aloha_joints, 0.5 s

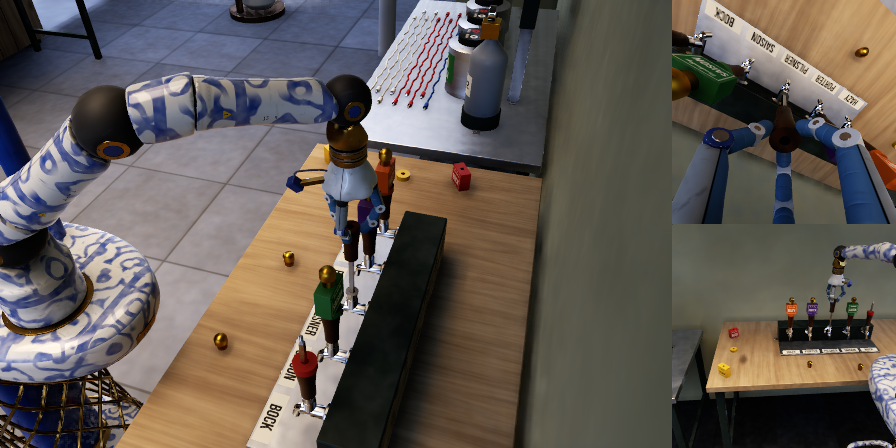R joints -6 44 36 64 -24 79 -53, 576 235 298, 0 1 -100, -1 100 1, 28, tips 0 -22 146, 20 11 146, -19 10 146. Torso joints 572. Base. Camera 816 -451 941, -28 70 -66, 94 33 -4
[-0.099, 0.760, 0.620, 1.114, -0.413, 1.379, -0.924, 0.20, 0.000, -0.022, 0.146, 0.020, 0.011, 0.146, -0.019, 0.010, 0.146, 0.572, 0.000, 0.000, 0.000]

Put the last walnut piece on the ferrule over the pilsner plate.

[-0.094, 0.820, 0.584, 1.253, -0.446, 1.186, -0.891, 0.09, 0.000, -0.014, 0.143, 0.009, 0.006, 0.141, -0.009, 0.005, 0.141, 0.572, 0.000, 0.000, 0.000]
